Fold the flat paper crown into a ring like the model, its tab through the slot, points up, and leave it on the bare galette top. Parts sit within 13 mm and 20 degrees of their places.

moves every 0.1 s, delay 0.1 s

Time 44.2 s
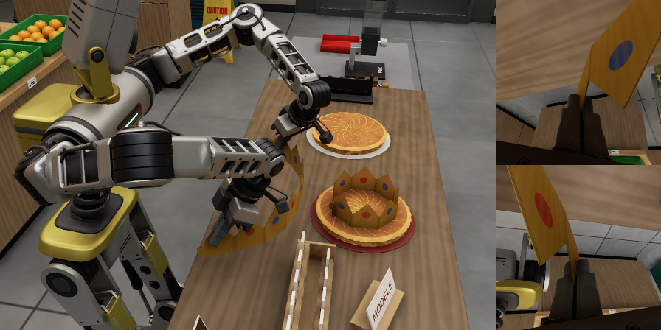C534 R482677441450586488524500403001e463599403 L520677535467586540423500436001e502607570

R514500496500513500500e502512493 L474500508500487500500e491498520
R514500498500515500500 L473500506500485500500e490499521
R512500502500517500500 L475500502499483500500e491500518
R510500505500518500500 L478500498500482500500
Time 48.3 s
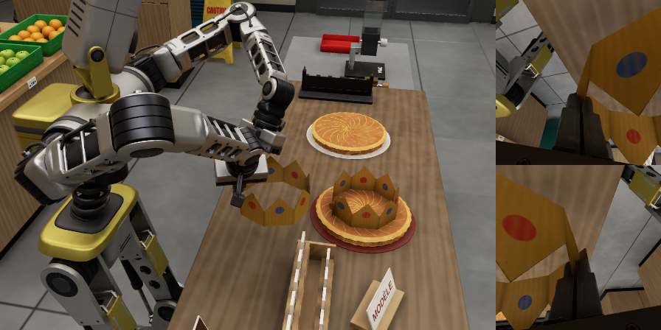C534 R494677487493586551401500486001e462590411 L498677497463586464570500429001e497610583

R498500505500507500500
R499499503500508500500
R499499502500506500500
hold
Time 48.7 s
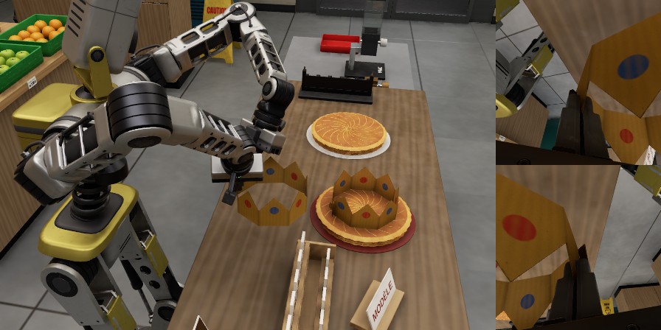C534 R494677489498586551400500496001e461587414 L498677498463586464570500429001e497610584

hold
hold
R499500501501500500523
hold
hold
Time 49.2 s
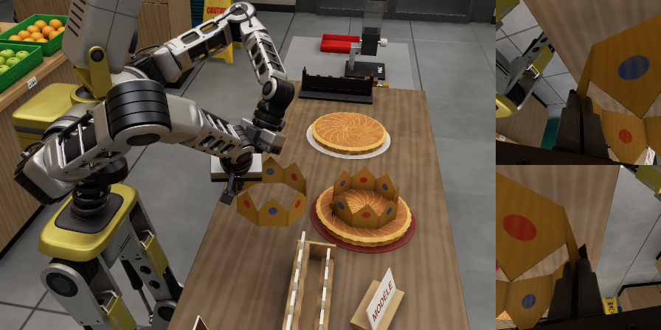C534 R494677489499586552400500498017e461587414 L498677498463586464570500428001e497610583

hold
R500498499
R500493496
R500486492
